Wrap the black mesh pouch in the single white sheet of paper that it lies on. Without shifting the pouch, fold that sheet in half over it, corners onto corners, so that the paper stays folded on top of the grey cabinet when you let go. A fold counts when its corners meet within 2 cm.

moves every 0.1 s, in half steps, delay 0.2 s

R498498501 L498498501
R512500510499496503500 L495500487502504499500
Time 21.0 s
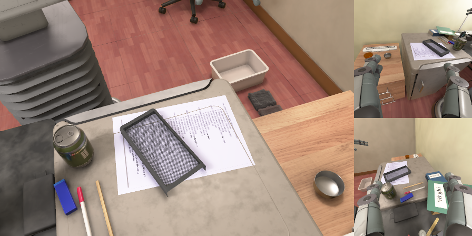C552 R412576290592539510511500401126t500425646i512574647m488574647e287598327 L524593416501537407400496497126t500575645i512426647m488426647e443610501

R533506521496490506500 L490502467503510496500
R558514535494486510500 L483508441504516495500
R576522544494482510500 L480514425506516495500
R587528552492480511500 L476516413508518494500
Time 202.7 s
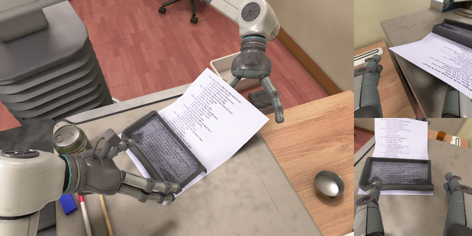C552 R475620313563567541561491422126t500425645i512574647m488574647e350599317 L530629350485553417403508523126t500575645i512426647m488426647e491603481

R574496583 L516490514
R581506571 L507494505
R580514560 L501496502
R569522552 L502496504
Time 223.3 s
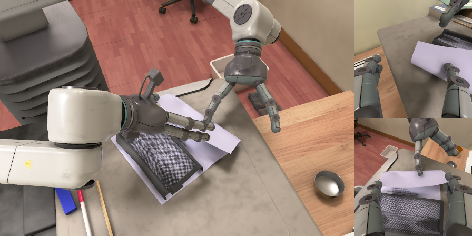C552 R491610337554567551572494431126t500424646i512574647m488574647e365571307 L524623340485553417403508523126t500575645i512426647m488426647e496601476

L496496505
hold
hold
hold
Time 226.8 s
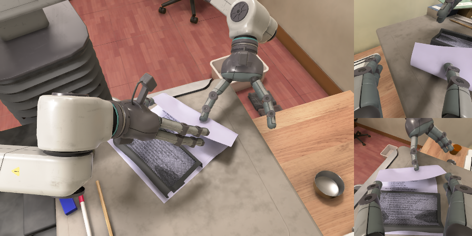C552 R486611333554567551572494431126t500424646i512574647m488574647e360571305 L523623343485553417403508523126t500575645i512426647m488426647e495600478

R420550444
R442558460 L498498501
R466556477
R487550491
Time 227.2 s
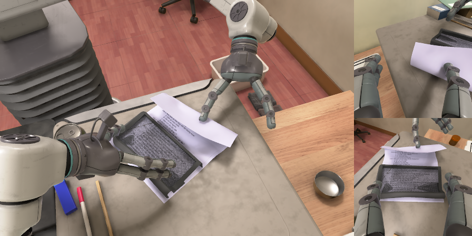C552 R470618320555567550571494430126t500424646i512574647m488574647e344575301 L523623343485553417403509523126t500575645i512426647m488426647e495600478

R497536499
R502524504
R499516503
R498508501
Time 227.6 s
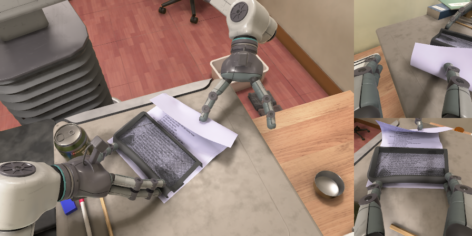C552 R466628317554567550571495430126t500424646i512574647m488574647e341580303 L523623343485553417403508523126t500575645i512426647m488426647e495600478

Rt500501500
R496504502500502500500 L497498499
R498504501500504500500 L498496496
R499504503500506500500 L497496495
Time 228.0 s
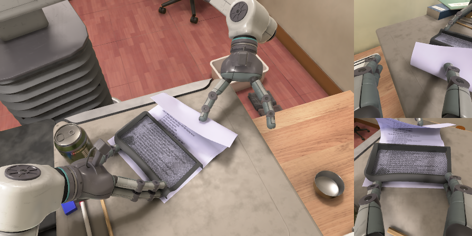C552 R466631317554567551571495430126t500424646i512574647m488574646e342580304 L522623343485553417403509523126t500575645i512426647m488426647e495600478

R499504503498506501500t500502500 L495496494
R499504503498506501500 L494498492
R499504503500506500500 L495496494
R499504503t500503501 L496496497
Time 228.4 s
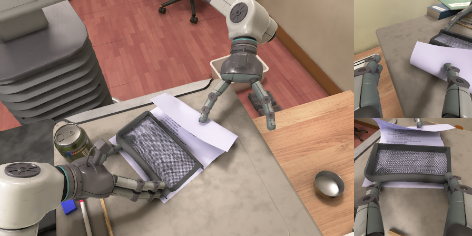C552 R467631318556567549570495428126t500424645i512574647m488574646e341581303 L522623342485553417403509523126t500575645i512426647m488426647e495601477

R498504501500504500500t500503502
hold
hold
Rt500504502
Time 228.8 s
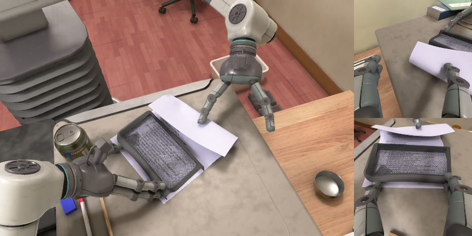C552 R467631318557567548568495427126t500424644i512574647m488574646e341581303 L522623341485553417403509523126t500575645i512426647m488426647e495601477

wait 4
Rt500504501
hold
hold
R498504501t500505502
Rm500500501
hold
hold
hold
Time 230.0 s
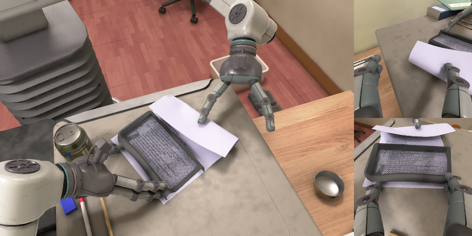C552 R467631318557567548567495426126t500425645i512574647m488574647e341581303 L522623341485553417403509523126t500575645i512426647m488426647e495601477

hold
Rm500499500
hold
hold
Rm500499500
hold
Rm500499500
hold
Rm500499500
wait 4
